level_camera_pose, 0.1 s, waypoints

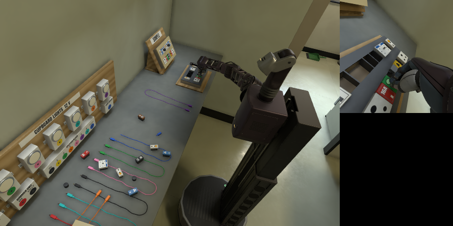R 333 958 1441, -1 100 -1, 36 1 93, 0, tips 13 36 104, 20 42 105, 4 40 104, -8 34 52, -17 33 47. Base. Camera 1026, 7 70 71, 99 -10 0
R583739610499600499536501593000t500500500i500500500m500500500r500500500l500500500 B500500500

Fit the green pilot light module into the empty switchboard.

R583738611500600498536502593001t500499499i500503500m501505500r500500502l500500501
